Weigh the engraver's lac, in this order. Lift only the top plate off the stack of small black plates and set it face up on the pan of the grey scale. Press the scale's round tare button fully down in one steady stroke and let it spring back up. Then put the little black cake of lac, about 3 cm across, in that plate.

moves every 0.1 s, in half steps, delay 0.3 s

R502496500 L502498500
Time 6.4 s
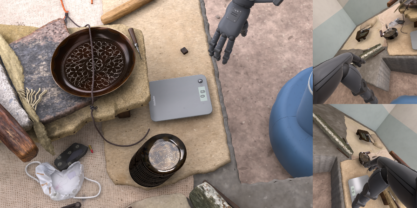C559 R539780463500600500436500423096t517487622i529606624m506607625r482607621e577708552 L606778418500600500564500577096t517513622i529394623m506393625r482393621e697735414

hold
Rr501490501
Rr504458495
Rr505437468
Rr503450449
Rr501479455
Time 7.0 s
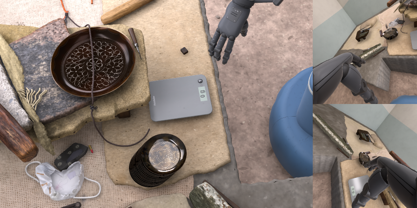C559 R539780463500600500436500423096t517487622i529606624m506607625r483599622e577708552 L606778418500600500564500577096t517513622i529394623m506393625r482393621e697735414

hold
Rr500500493
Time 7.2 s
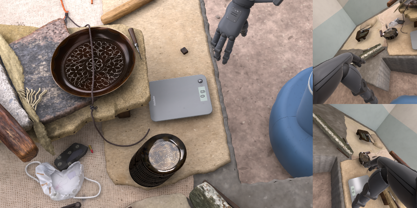C559 R539780463500600500436500423096t517487622i529606624m506607625r487549602e577708552 L606778418500600500564500577096t517513622i529394623m506393625r482393621e697735414

hold
R494494489499504504500t500506502i499494501m500494500r500500499
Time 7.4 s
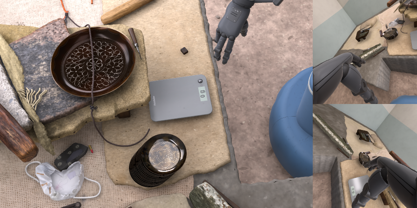C559 R539780463500600500436500423096t517487622i529606624m506607625r487540571e577708552 L606778418500600500564500577096t517513622i529394624m506393625r482393621e697735414

R483488468495512509500t500511502i499489501m500488500
R471482448491518511500t500512501i499489500m500488500
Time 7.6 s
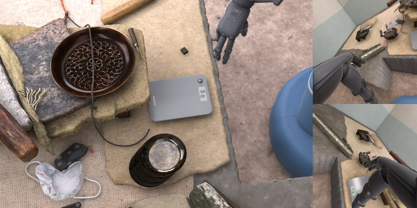C559 R539780463500600500436500423096t517487622i529606624m506607625r487540568e577708552 L606778418500600500564500577096t517513622i529394623m506393625r482393621e697735414

R463480434490522516500t500512500i499488500m500488500
R460478429488526518500t500510500i499488500m500488500
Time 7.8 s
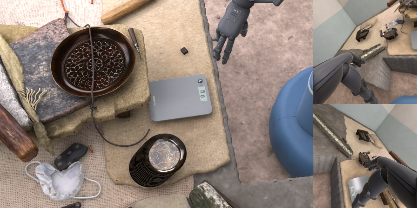C559 R538780462499600500435499424096t517488622i529604624m506605625r487540567e578709551 L606778418500600500564500577096t517513622i529394623m506393625r482393621e697735414

R459476425488526518500t500506500i499494500m500494500
R457476425489526520500t500506500i500496500m500495500
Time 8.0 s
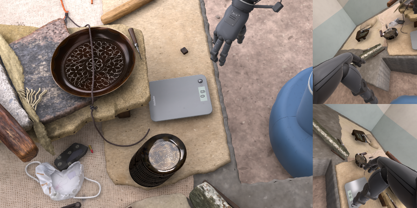C559 R535778456495600497430494429082t517497624i528595625m506596625r487540567e581714547 L606778418500600500564500577096t517513622i529394623m506393625r482393621e697735414

R457476425489526520500t500501500i500499500m500499500
R457476425488528518500t500508500i500495500m500495499r500500499e522536398
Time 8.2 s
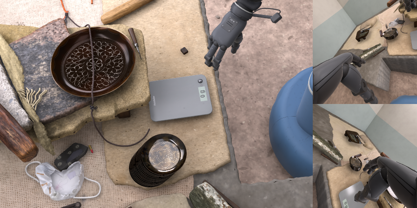C559 R530776448488599493424487436068t517504624i527587625m506589625r487540567e585722538 L606778418500600500564500577096t517513622i529394623m506393625r482393621e697735414

R459476425488528518500t500502500i500499500m500498500e512526399
R462478427488526518500t500506500i500496500m500496500e494512410
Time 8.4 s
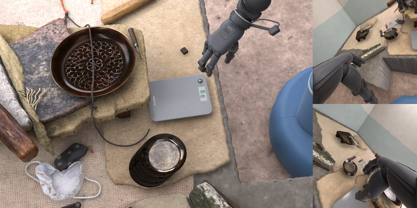C559 R523774438478597490419477447060t517508624i527584625m506585625r487540567e590730522 L606778418500600500564500577096t517513622i529394623m506393625r482393621e697735414

R462478433490524517500t500499500i500501500m500500501e473502423
R468480444492518515500m500501500r500500501e465496440
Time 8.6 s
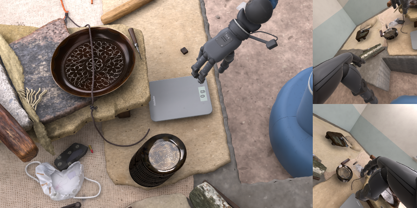C559 R519772431473596489416471454058t517509624i527583625m506584624r487540567e590732517 L606778418500600500564500577096t517513622i529394624m506393625r482393621e697735414

R478486457493514511500e468492456
R487490476495508507500e478494475
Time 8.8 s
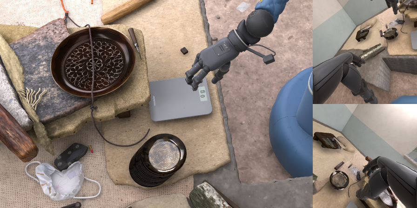C559 R513769421464592488414462467052t517513624i527581625m506582624r487540566e588733502 L606778418500600500564500577096t517513622i529394623m506393625r482393621e697735414

R495494493e491498491 L502498502
Re498500498
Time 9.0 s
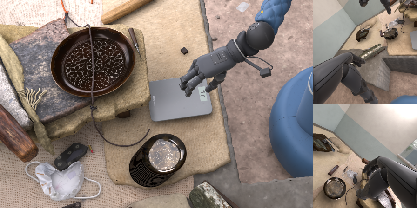C559 R509767415458590488414457473054t517511624i527582625m506583625r487540567e584732497 L606778418500600500564500577096t517513622i529394623m506393625r482393621e697735415

hold
hold
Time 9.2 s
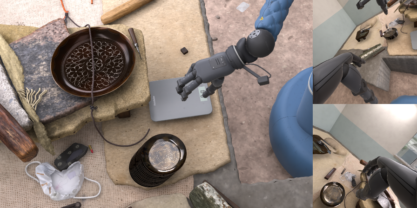C559 R508767413456589488414455476055t517511624i527583625m506583624r487540567e583732496 L606778418500600500564500577096t517513622i529394623m506393625r482393621e697735415

hold
R502496502
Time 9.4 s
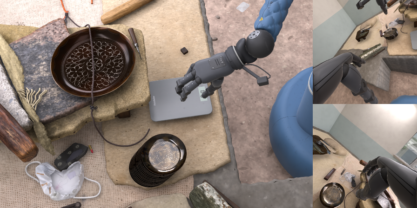C559 R508767413456589488414455476055t517511624i527583625m506583624r487540567e583732496 L606778418500600500564500577096t517513622i529394623m506393625r482393621e697735415

R502494502
hold
R502496502
hold
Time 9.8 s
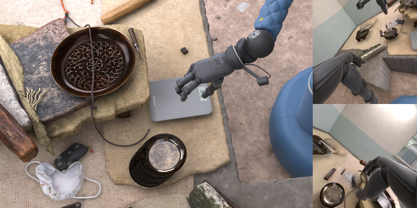C559 R508767413457589488414455476055t517511624i527583625m506583624r487540567e583732497 L606778418500600500564500577096t517513622i529394623m506393625r482393621e697735415

hold
R502498500
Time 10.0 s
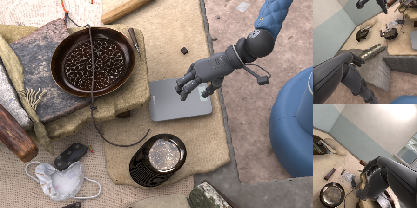C559 R508766413457589488414455476055t517511624i527583625m506583624r487540567e583732497 L606778418500600500564500577096t517513622i529394624m506393625r482393621e697735415

R502506500e497506496 L502506500e500506498
R502516500e498518498 L502516500e500518498
R502528502e498532498 L502528500e500532498
R502538502e498540498 L502538502e500540498
